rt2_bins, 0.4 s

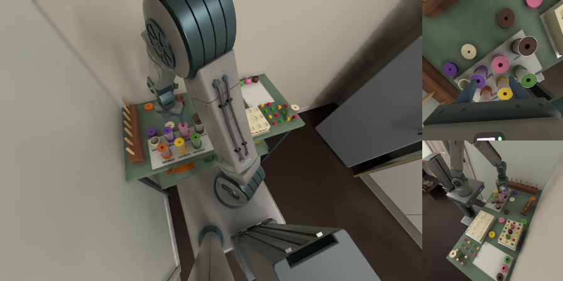R 442 150 166, 1 -1 -100, -52 -85 0, 72. Base. Camera -16 128 733, 45 -17 -88, -35 -94 0

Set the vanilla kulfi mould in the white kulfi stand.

0 118 51 128 129 129 128 88 128 128 128
